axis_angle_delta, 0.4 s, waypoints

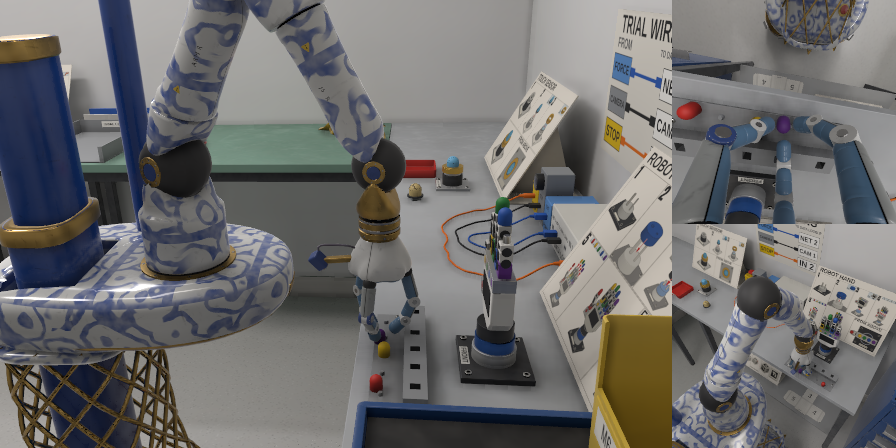R 384 -119 833, 0 0 -100, 40 92 0, 25, tips 0 -21 146, 18 10 146, -18 10 146. Base. Camera 378 -903 1311, -7 93 -37, 100 6 -4

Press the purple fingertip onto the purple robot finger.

position: 0.0 0.0 -1.1; rotation: -0.62 -0.77 0.17 0.1; gripper: 2.5; thumb: 0.0 0.0 0.0; index: -0.1 0.0 0.0; middle: 0.0 0.0 0.0
base: 0.0 0.0 0.0
